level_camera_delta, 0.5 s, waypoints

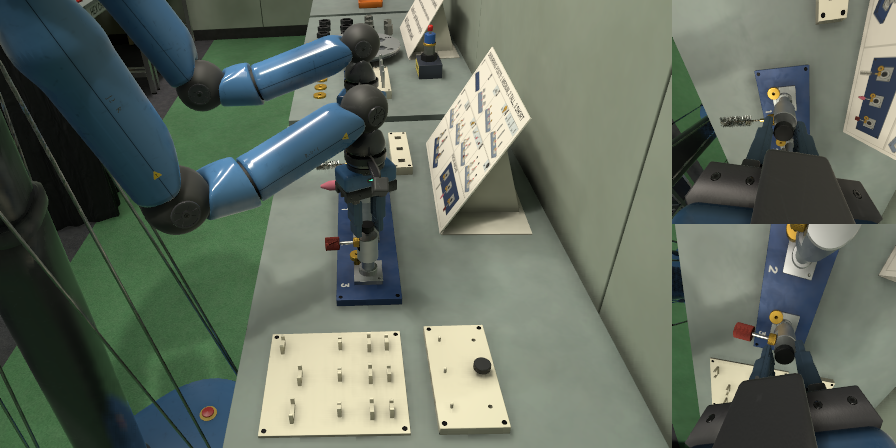R 26 576 818, 0 100 0, 92 0 40, 32. L 29 553 1079, 0 100 0, 95 0 -30, 32. Base. Camera 707, -3 57 82, 100 5 0

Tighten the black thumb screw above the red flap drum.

R500500500500440500500 L499500499500445500500 B500500500
